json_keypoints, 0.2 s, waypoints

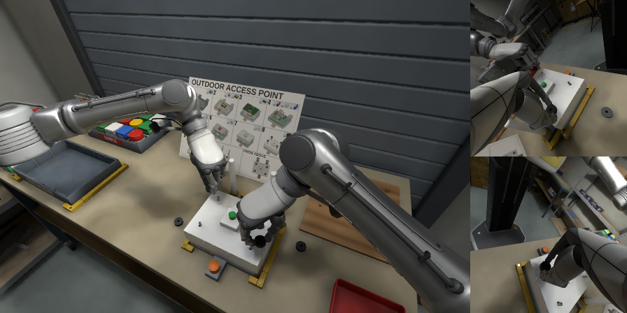R 518 -213 121, 1 0 -100, -51 86 0, 10, tips 15 32 134, 16 67 136, 7 49 68, -11 46 61. L 631 -48 121, 0 0 -100, 59 81 0, 9, tips 16 -33 134, 17 -68 135, 7 -49 68, -11 -47 60. Base. Camera 262 -271 573, 71 28 -64, 32 -95 -6
{"right": {"points": [517.2, -212.9, 240.5, 525.8, -225.3, 120.6, 510.8, -199.8, 120.5], "thumb": [15.5, 32.0, 134.1], "index": [16.4, 67.0, 135.9], "middle": [7.4, 48.6, 68.0], "ring": [-10.8, 46.4, 60.5]}, "left": {"points": [631.0, -47.6, 241.5, 640.1, -35.9, 121.5, 622.7, -59.5, 121.4], "thumb": [15.7, -33.1, 134.5], "index": [16.8, -68.2, 135.5], "middle": [7.2, -48.9, 67.7], "ring": [-10.8, -46.9, 60.4]}, "base": [0.0, 0.0, 0.000]}

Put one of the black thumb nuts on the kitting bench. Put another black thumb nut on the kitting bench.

{"right": {"points": [521.5, -255.9, 239.2, 527.3, -264.5, 119.3, 517.2, -247.2, 119.2], "thumb": [16.2, 46.1, 129.9], "index": [19.4, 52.0, 130.9], "middle": [7.4, 48.5, 67.9], "ring": [-10.8, 45.9, 60.8]}, "left": {"points": [638.8, -1.0, 240.9, 644.8, 7.0, 121.0, 633.0, -9.1, 120.9], "thumb": [17.3, -48.3, 129.6], "index": [18.8, -54.1, 131.3], "middle": [7.2, -48.4, 68.0], "ring": [-10.8, -47.0, 60.4]}, "base": [-0.1, -0.1, 0.000]}
